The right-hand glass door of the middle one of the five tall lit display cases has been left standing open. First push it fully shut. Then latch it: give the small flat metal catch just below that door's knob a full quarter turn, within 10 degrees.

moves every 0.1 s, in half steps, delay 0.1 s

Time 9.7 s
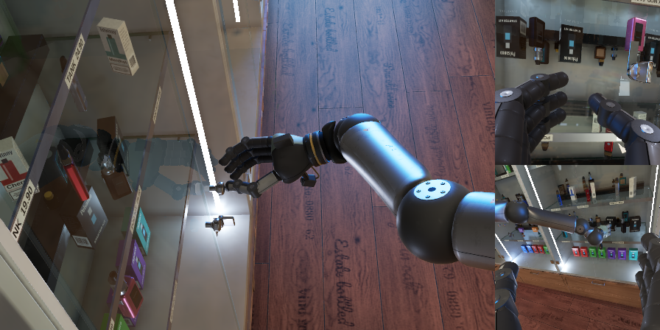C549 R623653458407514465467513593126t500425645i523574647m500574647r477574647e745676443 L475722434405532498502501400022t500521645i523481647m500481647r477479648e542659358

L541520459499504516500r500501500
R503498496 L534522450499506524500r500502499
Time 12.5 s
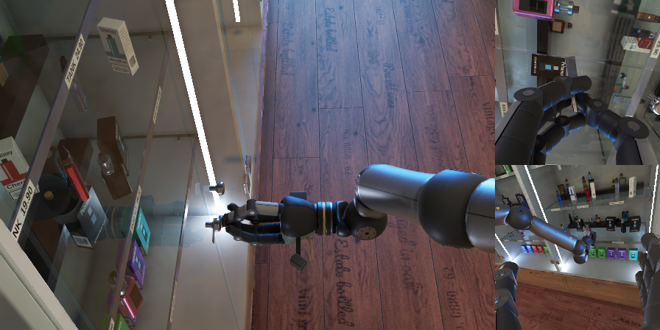C549 R623653458407514465467513593126t500425645i523574647m500574647r477574647e745676443 L473731416400500505500400507000t500506644i523504641m500488647r477505641e551662367

R501498496 L502500498455498501500t500481489m500520491
L502500498479500502500
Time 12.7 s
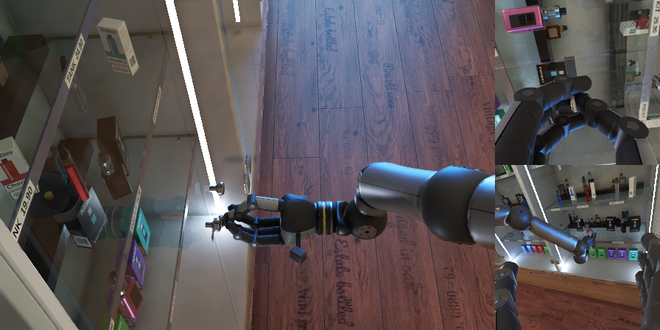C549 R623653458407514465467513593126t500425645i523574647m500574647r477574647e745676443 L473731416400501505501403525000t500506644i523504641m500488647r477505641e551662368

L502500498494500501500
hold
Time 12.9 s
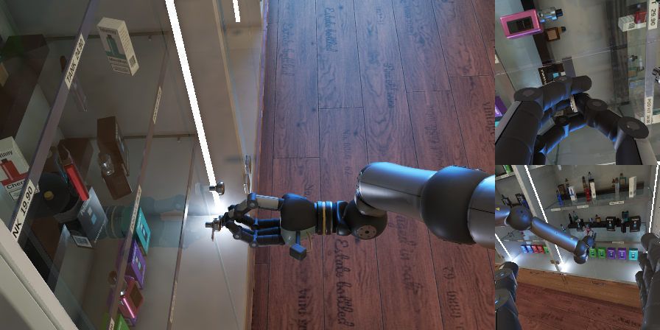C549 R623653458407514465467513593126t500425645i523574647m500574647r477574647e745676443 L473731417400500505501404528001t500506644i523504641m500488647r477505641e552663368

Lt500482490m500518492
Lt500491496m500510497
L505500497t500501500m500501500
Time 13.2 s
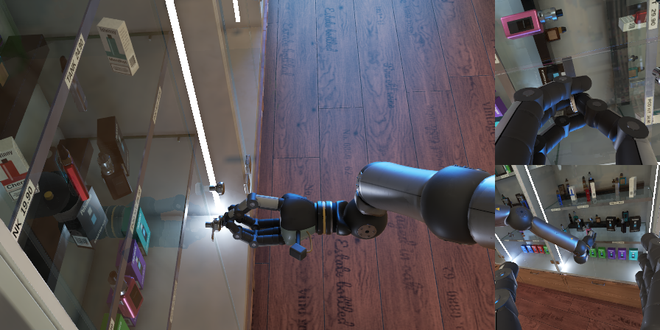C549 R623653458407514465467513593126t500425645i523574647m500574647r477574647e745676443 L473731417400500505501404527001t500506644i523504641m500488647r477505641e552663368

L507500497i500499500m500499500r500499500
hold
